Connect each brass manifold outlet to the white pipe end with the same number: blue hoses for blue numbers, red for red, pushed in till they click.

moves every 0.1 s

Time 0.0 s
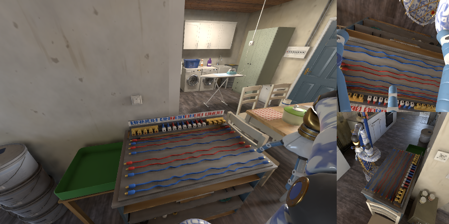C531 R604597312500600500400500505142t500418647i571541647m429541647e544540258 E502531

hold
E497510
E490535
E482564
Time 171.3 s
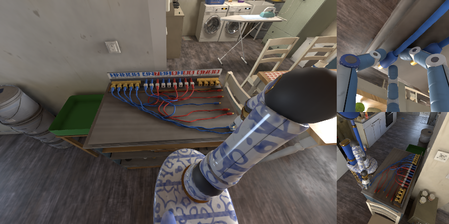C554 R606657328522598502481503598026t500480647i519510645m482510646e556537284 E496553

R502505499t500499500i498500502m504498500
Rm504497500
R503506499i498499502m499500500
hold
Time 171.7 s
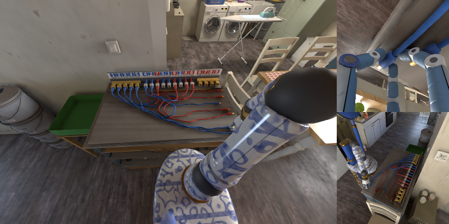C554 R605657328522598502481502598024t500478647i517510645m485509647e556537284 E496553

Rm498501500
hold
Rt500501500i499499502
hold
hold
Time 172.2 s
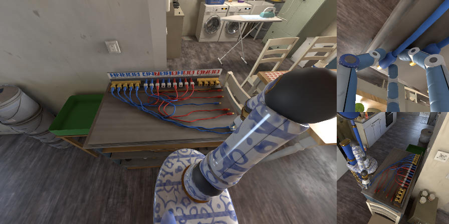C554 R605657328521598502481502598025t500478647i517509645m483510647e556537284 E496553

Rt500513495i488494495m515491492
Rt500529483i469483478m534480474
Rt500540469i458476457m544474452
Rt500541468i461475455m538474453
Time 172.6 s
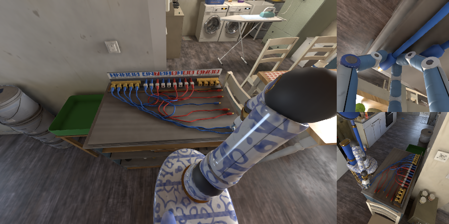C554 R606658328522598501482503598010t500482645i508509642m498509641e557537284 E496553

R502503501t500540468i464475457m533474457
Ri464475458m532473458
R502500501t500539469
R502489501
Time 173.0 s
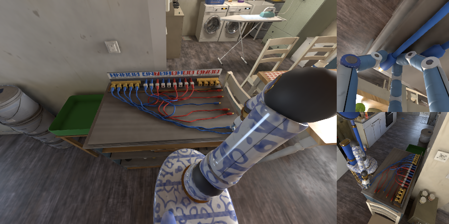C554 R606658328522597501481503598010t500482645i508509642m498509641e556537284 E496553

R499474502
R489459505t500536474i467477465m528475465
R477454509500498500500t500532479i471480473m524478473
R463465515500488500500t500535475i468478467m527476467
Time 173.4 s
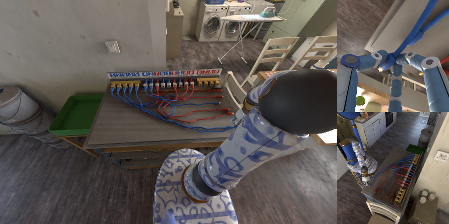C554 R600642331523597502479503598010t500482645i509509642m498509641e547534277 E496553

R453481520500477500500t500538471i465476461m530474461
R446492524500474500500t500540469i464475458m531474458
R442496525500476501500
R440497526500478501500
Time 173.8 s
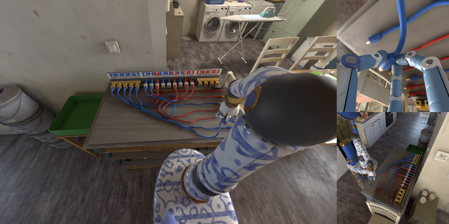C554 R577638341521597510446503584010t500482645i509508642m499509640e538532272 E496553

R440497526500478501500
R440497526500477501500
R440497525500477501500
R441497525501478501500
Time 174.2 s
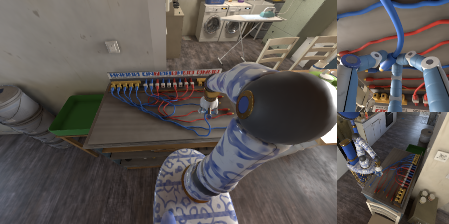C554 R552637351517597516422504563010t500482645i509508642m499509640e535532273 E496553

R441497526501478501500
R440497527500478501500
R440497527500477501500
R441497526501477501500
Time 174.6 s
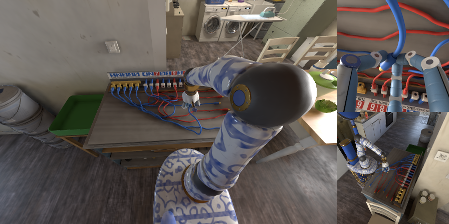C554 R528635362511597520406503535010t500482645i509508642m499509640e536533280 E496553

R441497526501477501500e504507528
R441497527500477501500
R443498528500476501500
R446502531501477501500
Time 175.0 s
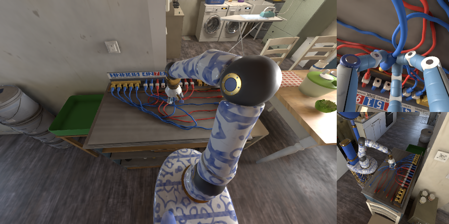C554 R503634374503597522400503502010t500482645i509508642m499509640e536537293 E496553

R453507536501480501500
R464516544501487501500
R476524550
R487530554
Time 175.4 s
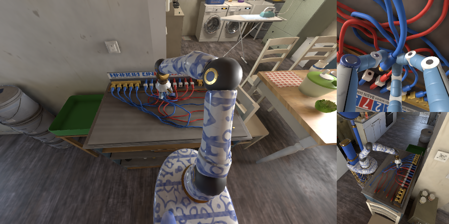C554 R489642392499597522401502486010t500482645i509508642m499509640e534548313 E496553

R495530553
R499524544
R501516532
R502508518
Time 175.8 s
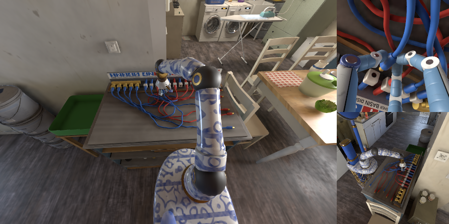C554 R488650408499597522401502486010t500482645i509508642m499509640e530563328 E496553

R502503507
Rt500536473i466478465m527475466
Rt500532479i471481473m523477474
R501499502t500530481i473482476m521478477
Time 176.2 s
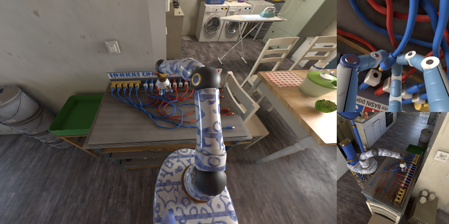C554 R488651409499597523401502486010t500482645i509509642m498509641e530564329 E496553

R499498507501503500500
R497498513502505500500
R497499516502504500500
R499500515
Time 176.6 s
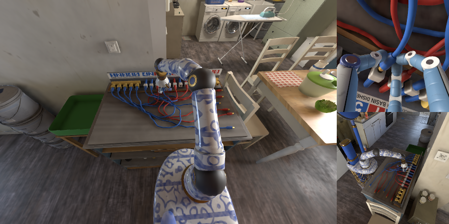C554 R488650414500597525400502491010t500482645i509508642m498509641e528566331 E496553

R499499513501502500500
R499500511
R499499511500503500500t500534476i468480470m525477471
R499500512500504501500t500538472i465478464m528475465
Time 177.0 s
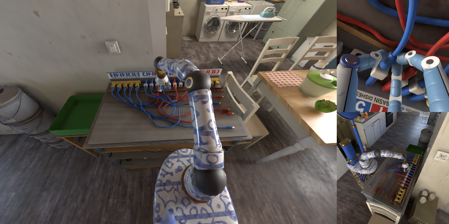C554 R487650418501597524400502495011t500482645i509508642m499509640e526571334 E496553

R499499513501505500500t500541467i463476457m530474459
R499500515502505500500t500540468m530474459
R499500514i462476458
hold
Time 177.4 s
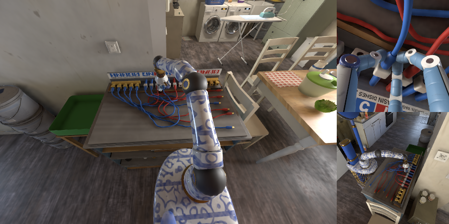C554 R487650420502597524400502501011t500481645i511506642m502508639e523573336 E496553

hold
R500500504501500500500t500533478i467481471m523479472
R501500499500500500500t500513494i487492492m509492492
R501500499t500499500i500500501m500501500
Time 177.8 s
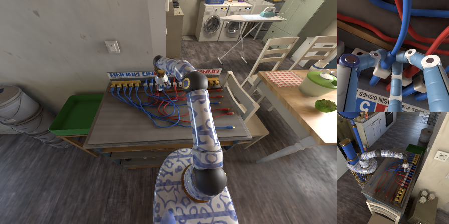C554 R487650419502597524400502501012t500480646i512507642m501509640e524572334 E496553

Rt500499500m499500500
Rt500499500i501500500m499500500
Ri499499499
R502498499t500499500i500500499m499500500
R505488496t500499499
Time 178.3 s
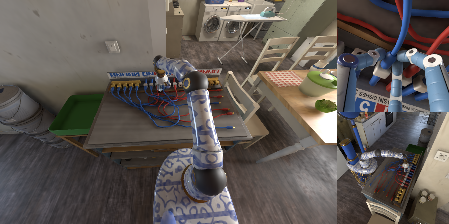C554 R487650419502597524400502501016t500478646i514508643m500510640e524572334 E496553

R511476492m499500499
R527470484t500501500i500499499
R543472477t500499500i503502501m490502502
R554478474t500498501i506504503m484503505
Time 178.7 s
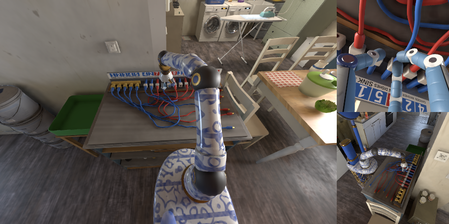C554 R497640413502597525400502501017t500478646i514508643m497510640e532561327 E496553

R557484474499501500500t500497501i507504504m483503506e536470470
R557490477499508500500i506503502m488502504
R556494479499516501500i503502501m493501502
R555498482499526502500t500499500i502501500m496500501
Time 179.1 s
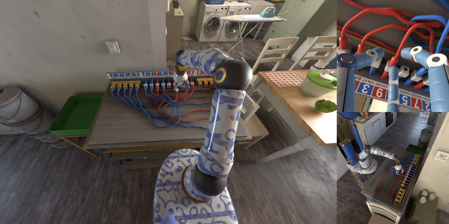C554 R521635403504597524401501512033t500475646i521512646m480513646e544550315 E496553

R556500484499533502500
R557502486500537501500
R557502486500538501500
R557502485500538501500
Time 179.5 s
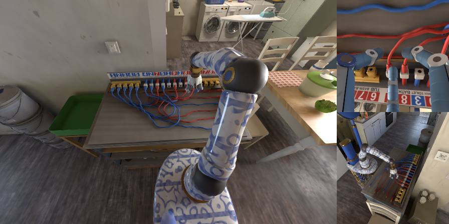C554 R544636397513597520419499558035t500474646i522512646m478513646e546546309 E496553

R557503486501538502500
R552505487501536501500
R546507488501531501500
R547514486500519500500
